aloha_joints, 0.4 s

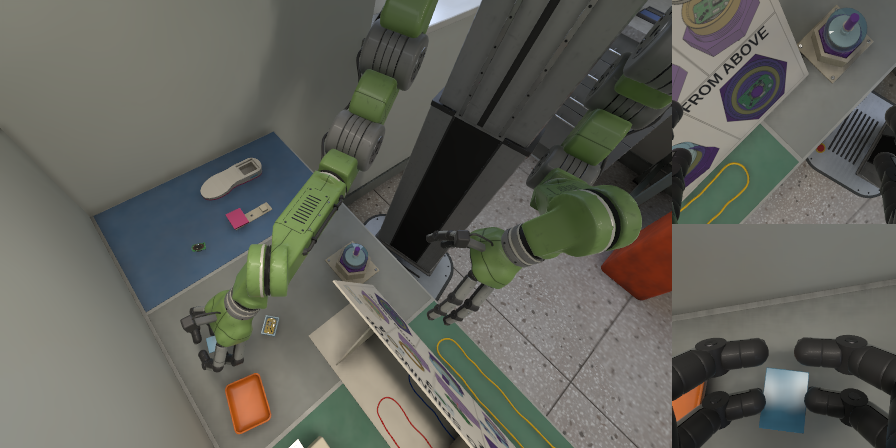R joints -10 20 18 55 1 -75 147, 710 -167 868, 54 -22 -81, -38 -93 0, 14, tips 18 -16 128, 18 14 127, -18 20 130, -18 -20 130. L joints 1 -41 60 109 140 152 157, 370 112 1007, 19 -36 -91, -87 -50 1, 126, tips 18 74 147, 18 -74 147, -18 -74 147, -18 74 147. Torso joints 766. Base. Camera 701 59 1553, -46 -25 -85, -60 79 9
[0.019, -0.721, 1.044, 1.907, 2.437, 2.660, 2.745, 1.00, 0.018, 0.074, 0.147, 0.018, -0.074, 0.147, -0.018, -0.074, 0.147, -0.018, 0.074, 0.147, -0.173, 0.357, 0.321, 0.965, 0.017, -1.317, 2.568, 0.11, 0.018, -0.016, 0.128, 0.018, 0.014, 0.127, -0.018, 0.020, 0.130, -0.018, -0.020, 0.130, 0.766, 0.000, 0.000, 0.000]

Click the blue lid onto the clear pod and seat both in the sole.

[0.018, -0.722, 1.044, 1.909, 2.437, 2.660, 2.746, 1.00, 0.018, 0.074, 0.147, 0.018, -0.074, 0.147, -0.018, -0.074, 0.147, -0.018, 0.074, 0.147, -0.171, 0.327, 0.336, 0.993, 0.041, -1.315, 2.516, 0.09, 0.018, -0.015, 0.128, 0.018, 0.012, 0.126, -0.018, 0.011, 0.126, -0.018, -0.011, 0.126, 0.766, 0.000, 0.000, 0.000]
